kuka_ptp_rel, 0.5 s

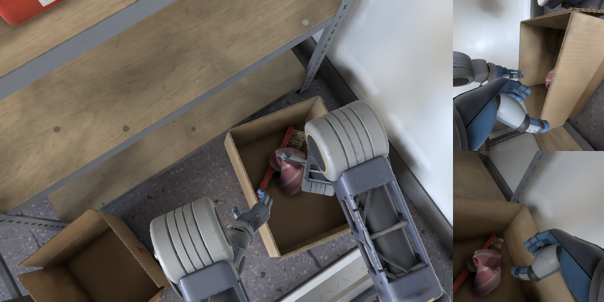R joints 8 69 -5 121 35 -36 33, 590 -277 260, 10 14 -98, 32 -94 -10, 41, tips 13 13 104, 18 66 105, 3 67 105, -11 67 103. L joints -8 69 5 128 -41 -57 -69, 567 -57 300, 58 -11 -81, 18 98 0, 60, tips 13 -3 105, 17 -76 105, 4 -76 105, -10 -76 102. Torso joints 140. Camera 513 48 1413, 18 -11 -98, -54 -84 0

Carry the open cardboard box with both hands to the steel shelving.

R: PTP_REL {A1 10.80, A2 -1.07, A3 3.73, A4 9.30, A5 -5.27, A6 -16.69, A7 15.76}
R: GRIP(54.5)
R: SET_thumb({thumb_x -0.1, thumb_y 0.4, thumb_z 0.1})
R: SET_index({index_x -0.1, index_y -0.5, index_z 0.1})
R: SET_middle({middle_x -0.1, middle_y -0.1, middle_z 1.0})
R: SET_ring({ring_x -0.1, ring_y -0.7, ring_z -0.9})
L: PTP_REL {A1 -2.36, A2 1.52, A3 1.26, A4 -1.29, A5 3.26, A6 -0.08, A7 -0.74}
L: GRIP(60.4)
